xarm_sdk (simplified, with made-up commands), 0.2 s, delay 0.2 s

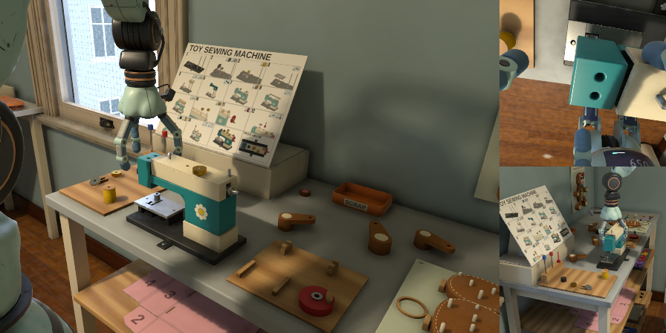R 380 192 145, 1 0 -100, -35 -94 0, 103, tips 0 -58 147, 57 28 146, -51 29 147. Base. Camera -125 -429 435, 76 53 -37, 58 -81 5
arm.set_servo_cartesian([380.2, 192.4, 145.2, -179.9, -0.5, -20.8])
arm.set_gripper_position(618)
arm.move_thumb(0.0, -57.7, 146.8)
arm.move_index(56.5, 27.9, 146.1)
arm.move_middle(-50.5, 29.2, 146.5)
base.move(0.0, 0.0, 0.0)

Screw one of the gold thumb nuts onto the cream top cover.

arm.set_servo_cartesian([384.7, 192.0, 151.2, -180.2, -0.3, -21.9])
arm.set_gripper_position(509)
arm.move_thumb(0.0, -58.2, 146.7)
arm.move_index(28.7, 32.2, 145.1)
arm.move_middle(-50.5, 29.4, 146.2)
base.move(-0.1, 0.1, 0.0)
